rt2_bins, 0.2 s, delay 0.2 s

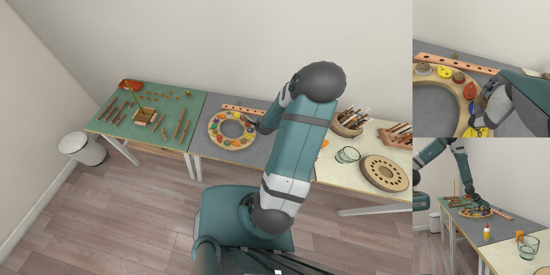R 563 -65 45, 20 28 -94, 82 -58 0, 17, tips 17 22 107, 18 63 108, 6 44 66. Base. Camera 9 178 773, 53 4 -85, 7 -100 0

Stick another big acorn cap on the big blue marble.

0 128 128 123 128 128 128 249 128 128 128 128 128 128 128 128 128 128 128 128
